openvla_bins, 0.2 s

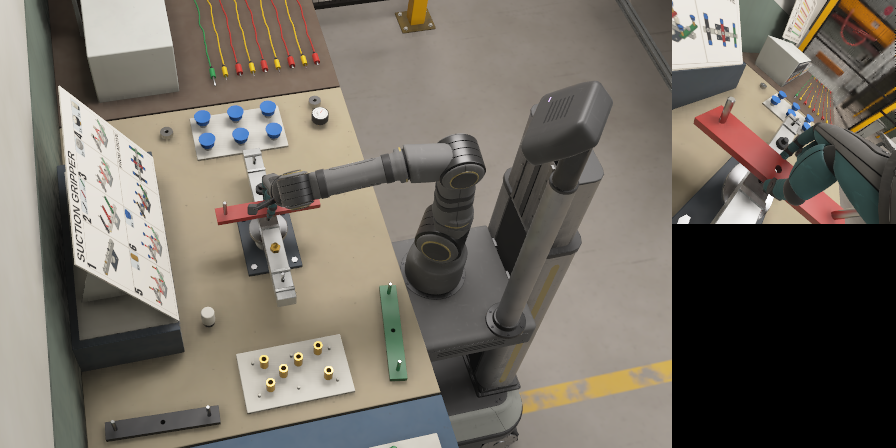R -143 -38 1883, -17 59 79, -23 -80 55, 17, tips 13 19 104, 13 60 105, 6 37 53. Base. Camera 2491, 5 -57 -82

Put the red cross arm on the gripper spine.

128 130 131 132 128 128 6 129 128 128 128 128 128 128 128 128 128 128 128
